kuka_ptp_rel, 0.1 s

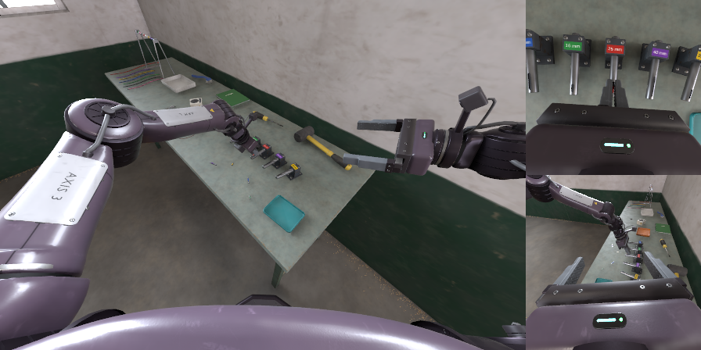R joints -2 61 33 130 -62 25 -109, 446 -198 1209, 48 83 -29, 87 -48 9, 110. L joints 97 12 -125 55 -34 21 -78, 714 55 927, 33 -34 -88, -72 -70 0, 4. Torso joints 749. Camera 133 0 1456, 64 2 -76, 3 -100 0

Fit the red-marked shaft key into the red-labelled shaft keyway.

L: PTP_REL {A1 -0.21, A2 -0.23, A3 -0.05, A4 -0.43, A5 0.08, A6 0.11, A7 -0.05}
L: GRIP(0.0)
